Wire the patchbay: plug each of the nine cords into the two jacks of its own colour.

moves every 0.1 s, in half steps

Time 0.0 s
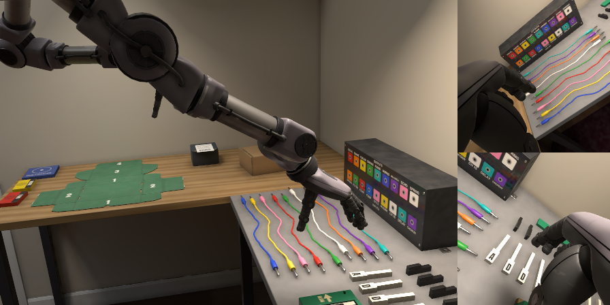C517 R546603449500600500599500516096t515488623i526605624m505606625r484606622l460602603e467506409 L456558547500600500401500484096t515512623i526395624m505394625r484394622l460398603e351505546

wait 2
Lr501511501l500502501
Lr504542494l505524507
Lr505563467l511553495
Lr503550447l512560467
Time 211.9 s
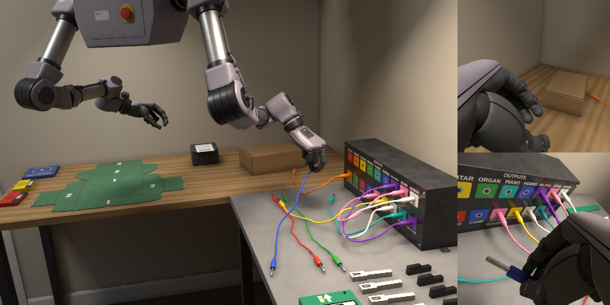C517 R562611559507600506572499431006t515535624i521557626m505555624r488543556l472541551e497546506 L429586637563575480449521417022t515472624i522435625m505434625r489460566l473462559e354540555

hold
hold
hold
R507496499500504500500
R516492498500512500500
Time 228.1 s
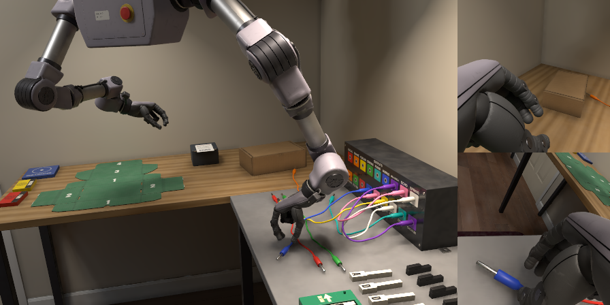C517 R531640500494600494415498553022t515528624i522566625m505565625r489540566l473537560e523519487 L430586637563575480449521417022t515472624i522435625m505434625r489460566l473462559e354540555

R493536486
R496530494
R498522499500500500500
R500516500
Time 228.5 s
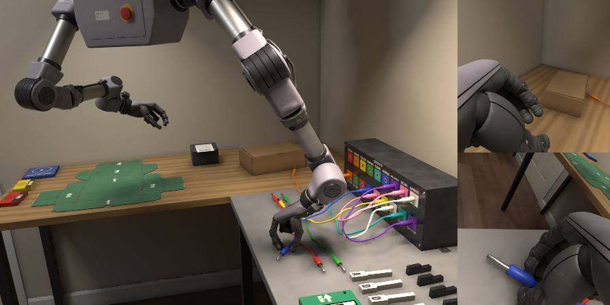C517 R530645499494600494415498553022t515528624i522566625m505565625r489540566l473537560e519526491 L430586637563575480449521417022t515472624i522435625m505434625r489460566l473462559e354540555

R500508500
hold
Rt500504499i500498500m500498500r500500499
Rt501516496i499493498m500493498r500500497l500500498
Rt503528490i499487496m500487495
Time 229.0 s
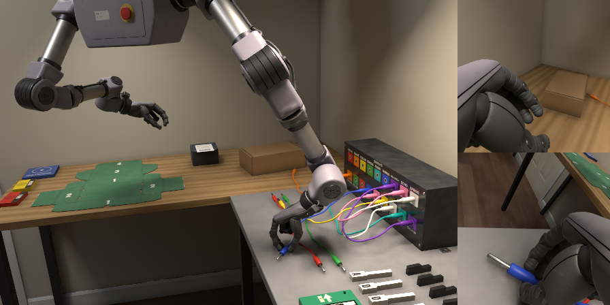C517 R530646499494600494415498552015t515534623i522563625m505564624r489540565l473537559e519527492 L430586637564575480449521417022t515472624i522435625m505434625r489460566l473462559e354540555

Rt504531486i499484494m500485493r500500497l500500497
Rt504525488m500488495r500500497
Rt504525488i499483494m500487495r500500497l500500498
Rr500500497l500500498
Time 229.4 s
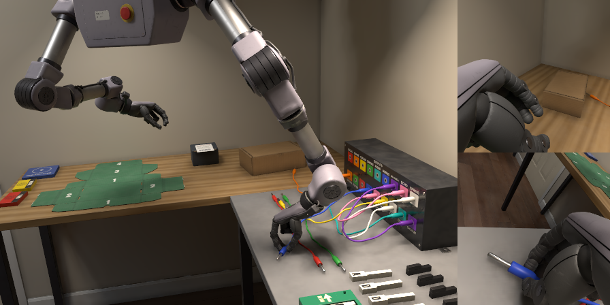C517 R530646499494600494415499553006t515540622i522562624m505560623r489540561l473537556e519527492 L430586637564575480449521417022t515472624i522435625m505434625r489460566l473462559e354540555

Ri499482493m500486494r500500497l500500498
Rt504526487i499483494m500487494l500500498
Rr500501498l500501498
R504494502
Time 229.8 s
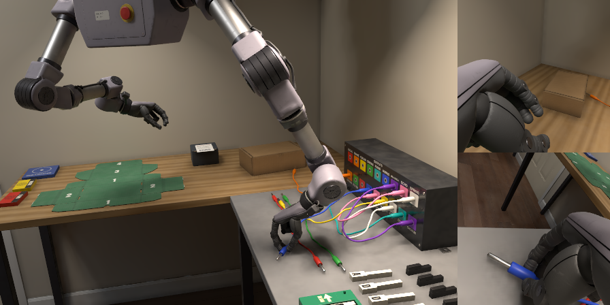C517 R530646499494600494415498553006t515539622i522561625m505559624r488541558l473538553e519527492 L430586637564575480449521417022t515472624i522435625m505434625r489460566l473462559e354540555

R508486506
R511468509499496502500r500501499l500501498
R512452512495494502500
R514440513484494506500
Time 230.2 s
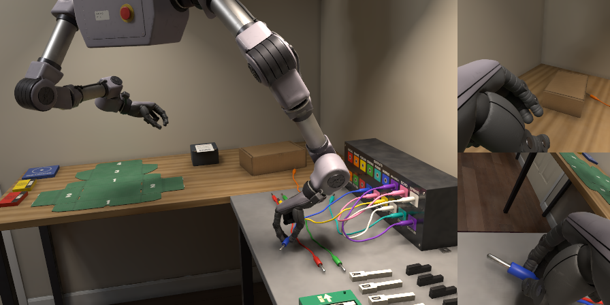C517 R532640500494599492414499551006t515539622i522561625m505559624r488542557l473539552e522521488 L430586637564575480449521417022t515472624i522435625m505434625r489460566l473462559e354540555

R511434514472498510500i499483493r500501499l500501499
R514436517455512509500
R516442518441526505500
R522448520431540498500
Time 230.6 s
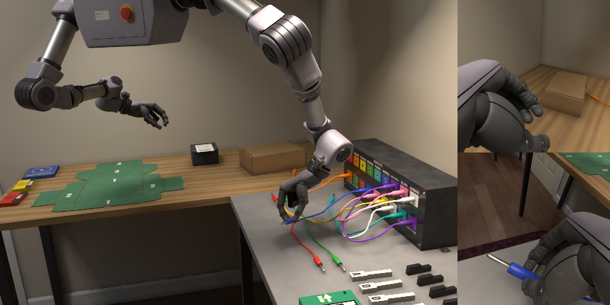C517 R534626503487592463417510555006t515539622i522561625m505559624r488543556l472540551e531510487 L430586637564575480449521417022t515472624i522435625m505434625r489460566l473462559e354540555

R525456524430546489500
R528462525432550481500
R531468524437552475500
R533472523439556469500
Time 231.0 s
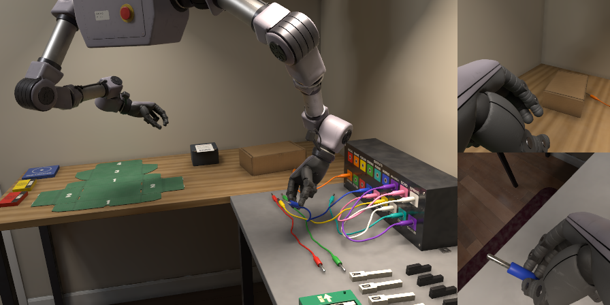C517 R540617506477568430443549566006t515539622i522561625m505559624r488543556l472540551e535509489 L430586637564575480449521417022t515472624i522435625m505434625r489460566l473462559e354540555

R534476522444556464500
R535478524448558460500
R536480522451558457500
R539482521455560452500
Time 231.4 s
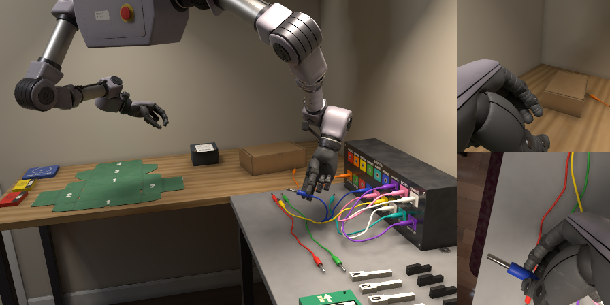C517 R548611511460546421493585552006t515539622i522561625m505559624r488543556l472540551e537509491 L430586637564575480449521417022t515472624i522435625m505434625r489460566l473462559e354540555

R539486521459560449500
R539486521464560447500
R537486520467560446500
R538488519472558444500
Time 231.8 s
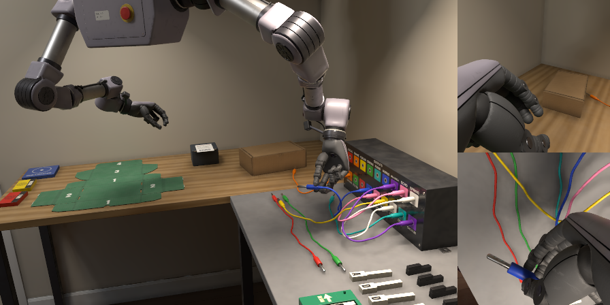C517 R555608516444545430544587521006t515539622i522561625m505559624r488543556l472540551e539509493 L430586637564575480449521417022t515472624i522435625m505434625r489460566l473462559e354540555

R538490519475560441500
R536490518480560441500
R536490518484560441500
R534490517490560439500
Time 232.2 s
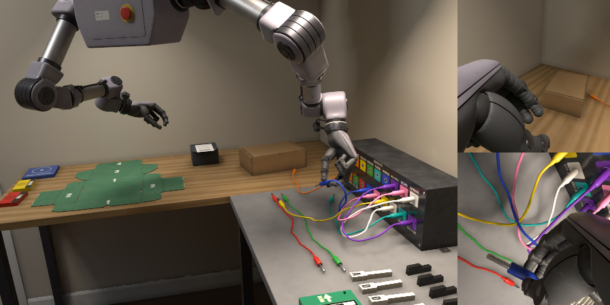C517 R563607520441562449578561484006t515539622i522561625m505559624r488543556l472540551e539509493 L430586637564575480449521417022t515472624i522435625m505434625r489460566l473462559e354540555

R531492518492562438500
R529494515496562439500
R528498516500560439500
R527498514504560441500
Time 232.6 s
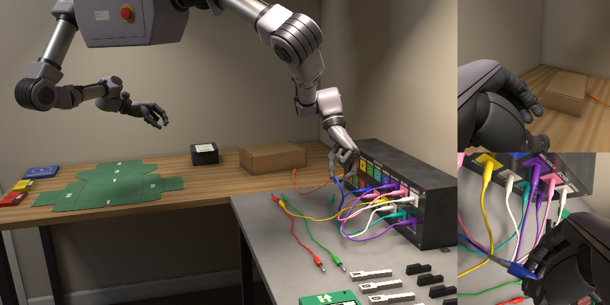C517 R569606524453582469583529451006t515539622i522561625m505559624r488543556l472540551e537510492 L430586637564575480449521417022t515472624i522435625m505434625r489460566l473462559e354540555

R526500516509564440500
R527502514510564441500
R525506513511564444500
R528512516513564449500
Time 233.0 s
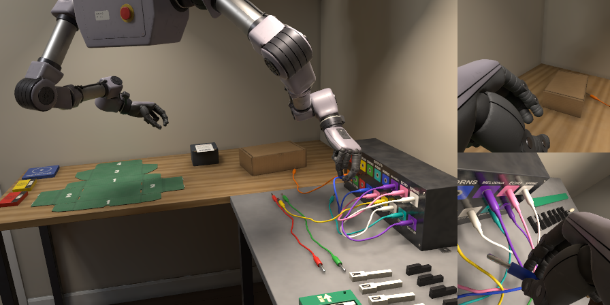C517 R576608528486599493553501415006t515539622i522561625m505559624r488543556l472540551e532517492 L430586637563575480449521417022t515472624i522435625m505434625r489460566l473462559e354540555

R532518521513560455500
R537524520511552465500
R535528520510540478500
R527524514506526487500
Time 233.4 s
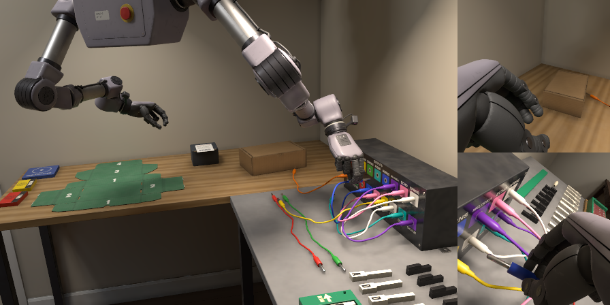C517 R584613533507600502521500402006t515539622i522561625m505559624r488543556l472540551e527529500 L430586637563575480449521416022t515472624i522435625m505434625r489460566l473462559e354540555

R516518507502516495500
R505510502
hold
R500500500500500500500
hold
R502500501
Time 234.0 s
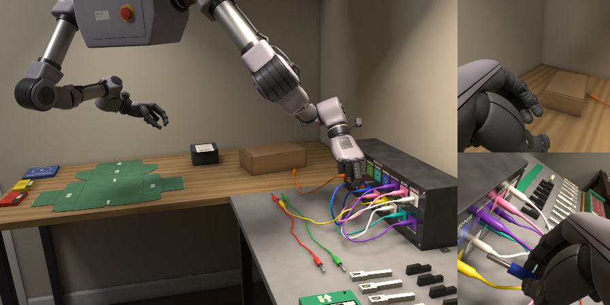C517 R586615534509600502516500401006t515539622i522561625m505559624r488543556l472540551e526533504 L430586637564575480449521417022t515472624i522435625m505434625r489460566l473462559e354540555

R512500503501502498500
R522500505501504498500
R531500509501506498500
R535500511499508497500
